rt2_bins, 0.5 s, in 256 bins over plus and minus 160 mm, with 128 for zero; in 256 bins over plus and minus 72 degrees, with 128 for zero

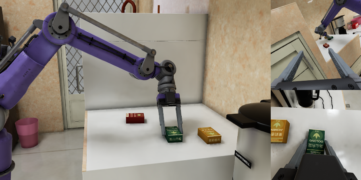R 341 -596 21, -44 -38 -82, -65 76 0, 50. L 307 51 243, 30 -95 -11, -91 -25 -34, 80. Camera -371 -925 370, 80 55 -25, 56 -83 0

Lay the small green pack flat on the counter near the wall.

0 130 128 141 128 128 128 105 128 128 128 128 128 128 0
